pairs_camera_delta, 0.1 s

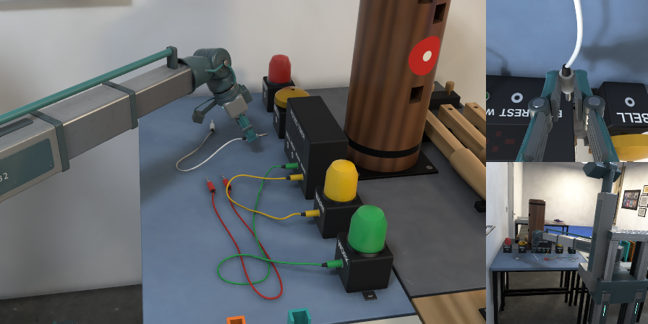R 16 -73 1438, 39 69 61, -33 -52 79, 13. Base. Camera 792, 1 -84 -54

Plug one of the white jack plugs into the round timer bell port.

position x=+16 y=+20 z=-2 rotation rx=-0.1 ry=+6.7 rz=+4.3 grip=-13 | base forward=+0 left=+0 turn_left=+0.0
